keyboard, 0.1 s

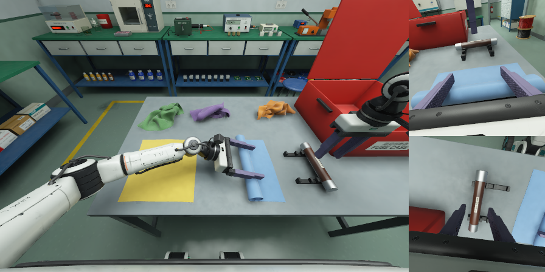R 440 403 274, 0 100 0, -100 0 0, 56. L 198 460 282, 94 34 -1, -1 0 -100, 118. Base. Head 0 48. Camera 1300, 0 74 67, 100 0 0

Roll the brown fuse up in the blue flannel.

L> d6 f1
